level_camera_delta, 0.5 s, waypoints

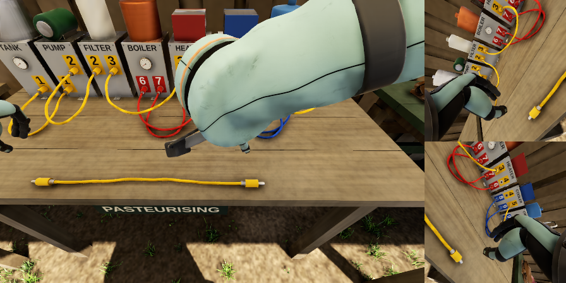R 62 243 241, 34 94 5, 1 -5 100, 22, tips 13 22 104, 18 57 106, 4 57 105. L -377 244 242, -35 94 5, 0 5 -100, 22, tips 13 -22 104, 17 -56 105, 4 -57 105. Base. Head 0 27. Camera 390, 0 71 70, 100 0 0

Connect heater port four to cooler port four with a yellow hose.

R508600492501501500500t500500500i500500500m500500500 L497601494500500500499t500501500i500499500m500499500 B500500500 E500500
